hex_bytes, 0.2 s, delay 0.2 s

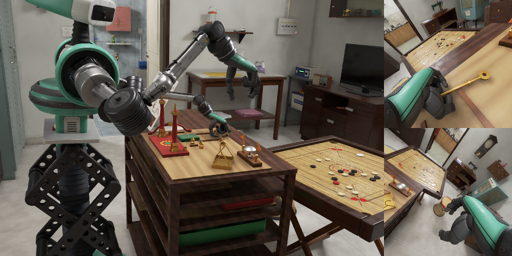R 161 210 1081, 7 100 2, 94 -8 34, 48, tips 15 15 124, 23 78 126, 6 79 125, -10 40 66, -22 39 60. L 158 555 1693, 4 96 -27, -100 2 -8, 10, tips 17 -29 106, 17 -65 108, 6 -43 75, -10 -40 66, -22 -39 60. Base. Camera 563, 1 29 96, 100 -3 0

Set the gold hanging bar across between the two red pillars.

8008008008008008008038008008008008008008008008008008008008008008007FD7FD813800800800E65800800800800800800800800800800800800800800800800800800
